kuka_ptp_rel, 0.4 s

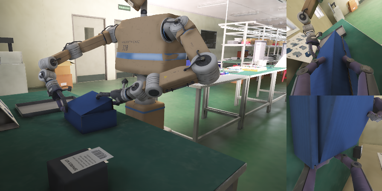R joints 68 18 -86 47 -50 36 33, 470 -56 867, -6 80 -60, 5 60 80, 0, tips 0 -9 145, 0 6 145. L joints 38 52 -77 111 -14 9 98, 327 61 911, 19 -93 -32, -84 1 -54, 43, tips 0 29 146, 0 -31 146. Torso joints 532. Base. Camera 815 895 1159, -65 -73 -23, -75 66 1

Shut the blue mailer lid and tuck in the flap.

R: PTP_REL {A1 -0.01, A2 0.02, A3 0.02, A4 0.05, A5 0.00, A6 -0.03, A7 0.00}
R: GRIP(3.4)
L: PTP_REL {A1 2.05, A2 0.57, A3 -0.34, A4 3.32, A5 -3.58, A6 -5.14, A7 1.96}
L: GRIP(22.5)
L: SET_thumb({thumb_x 0.0, thumb_y -4.8, thumb_z -1.5})
L: SET_index({index_x 0.0, index_y 6.0, index_z -2.2})
